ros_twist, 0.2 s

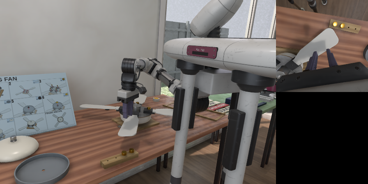R 310 318 151, 1 0 -100, -59 80 0, 30. Base. Camera -510 637 490, 88 -39 -25, -40 -92 4

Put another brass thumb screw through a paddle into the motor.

twist: {linear: {x: -0.178, y: 0.086, z: -0.009}, angular: {x: -0.03, y: -0.01, z: 1.39}}
gripper: {position: 0.030}
cmd_vel: {linear: {x: 0.000, y: 0.000}, angular: {z: 0.00}}
